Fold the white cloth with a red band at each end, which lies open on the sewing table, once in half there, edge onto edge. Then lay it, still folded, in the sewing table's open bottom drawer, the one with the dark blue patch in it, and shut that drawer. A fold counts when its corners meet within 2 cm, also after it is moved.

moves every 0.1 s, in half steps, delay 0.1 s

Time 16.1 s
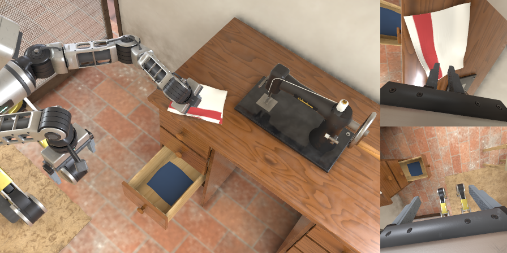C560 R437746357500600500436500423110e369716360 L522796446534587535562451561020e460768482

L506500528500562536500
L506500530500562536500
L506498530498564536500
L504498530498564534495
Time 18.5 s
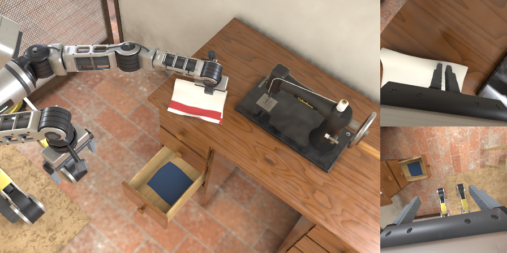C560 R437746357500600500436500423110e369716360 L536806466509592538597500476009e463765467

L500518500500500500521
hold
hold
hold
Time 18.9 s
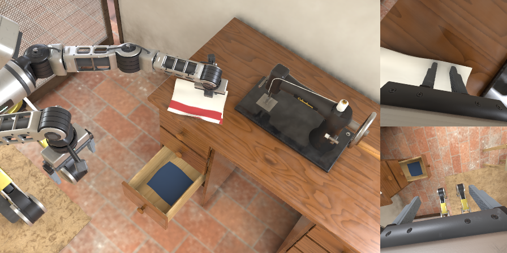C560 R437746357500600500436500423110e369716360 L536808466509592538597500476030e463766467

L500502500500500500525
hold
hold
hold
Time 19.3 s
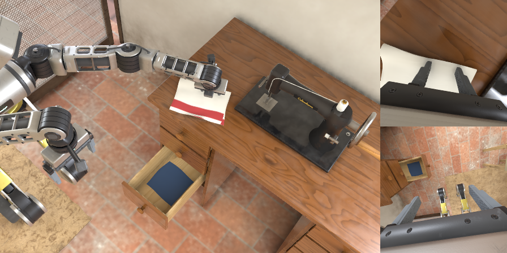C560 R437746357500600500436500423110e369716360 L536808466510592538597500476054e463766467

L500502500500500500528
hold
hold
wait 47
L500502500500500500528
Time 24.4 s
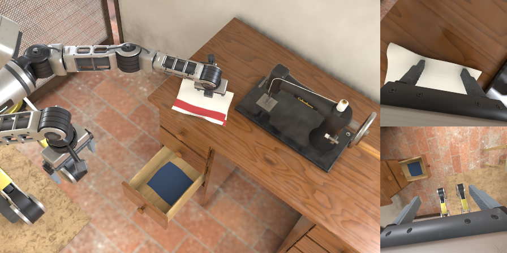C560 R437746357500600500436500423110e369716360 L536808466510592538597500476082e463766468

hold
hold
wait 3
L502500502
L502488502
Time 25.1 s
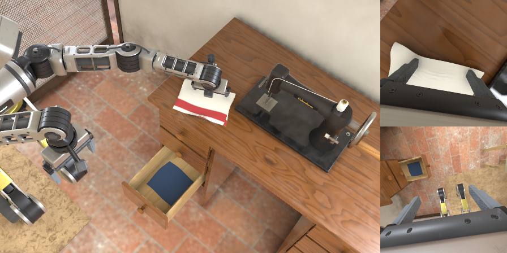C560 R437746357500600500436500423110e369716360 L536808466510592538597500476110e463766468

L500472500
L498464498
L498466498
L494476494496500502500
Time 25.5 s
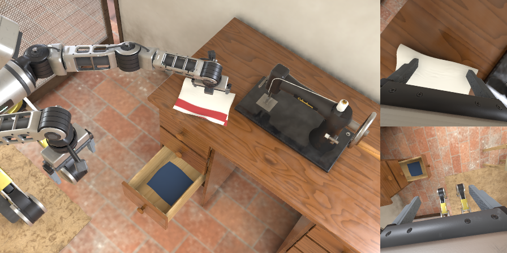C560 R437746357500600500436500423110e369716360 L536802466510592538597500476110e463763466

L487486485490500503500
L475488474484500505500
L466484466478500505500
L464482462476500507500
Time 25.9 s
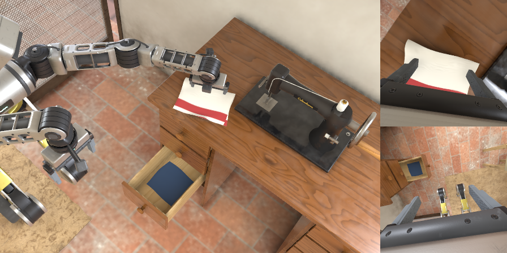C560 R437746357500600500436500423110e369716360 L531799460507596528597500476110e462763472

L464484466478500507500
L472486472482500505500
L481490483488500503500
L491496489
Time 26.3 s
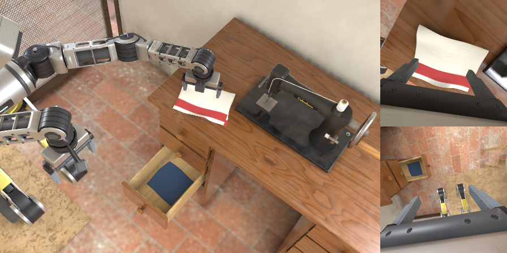C560 R437746357500600500436500423110e369716360 L525796455504599515597500476110e461763477

L498500496498500502500
L500500500
hold
L502502500
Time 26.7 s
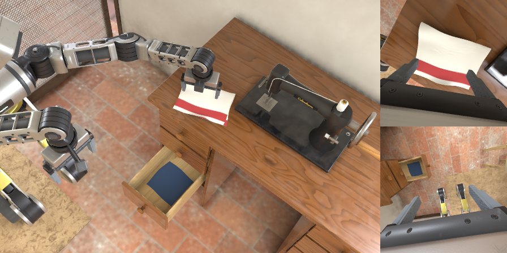C560 R437746357500600500436500423110e369716360 L525796454503599514597500476110e461763477

L508514498500504500500e500498496
L514528497500510500500e500504494
L520538497500512500500e501508490
L520542497500512500500
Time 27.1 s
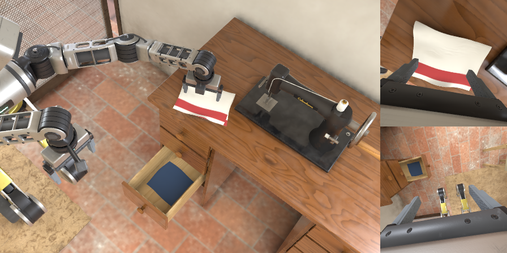C560 R437746357500600500436500423110e369716360 L527799454504599513596500471110e462764476

L514540499500508500500
L506534500
L502526500
L498518502500502498500
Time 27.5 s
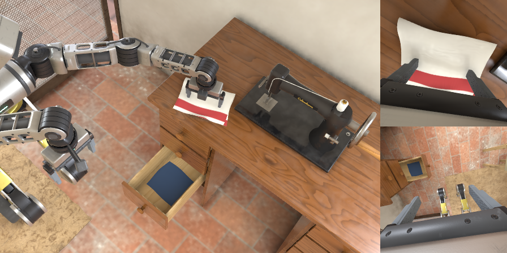C560 R437746357500600500436500423110e369715360 L529808454504599513594500467110e462767474

L485510509500508498500
L471502522500512500500
L460502532500518502500
L454502535500522502500
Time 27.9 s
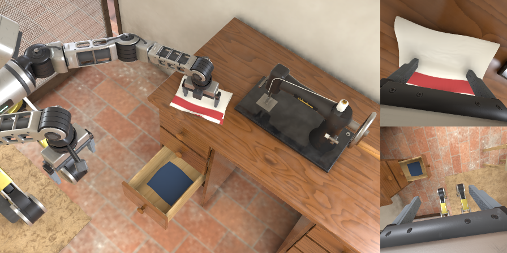C560 R437746357500600500436500423110e369715360 L524809457506599513591500459110e459769485

L450500537500522500500
L452500537500522500500
L452502535500522502500
L452502533500522502500
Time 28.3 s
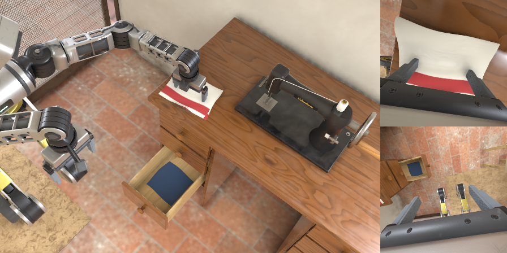C560 R437746357500600500436500423110e369715360 L514809465508599512583500444110e453770500

L458500532500518502500
L466498526500516500500
L481486513
L494468506498502500496
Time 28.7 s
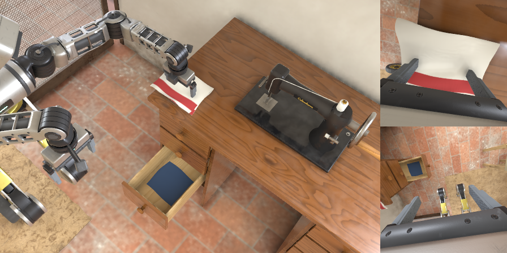C560 R437746357500600500436500423110e369715360 L507808470510599511576500435110e447769509

L494454506496500498497
L487450511490500491490
L477458521477502481500
L468470528466504470488e411484587
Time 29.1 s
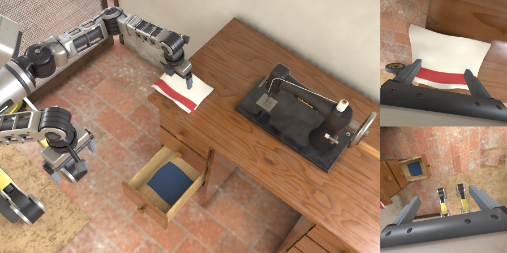C560 R437746357500600500436500423110e369715360 L505799472514599505576493435097e445767511

L460476536462502464500e382488593
L458478536460502462489e365496584
L458480536458504461500e356506569
L458486534458504463496e359520552
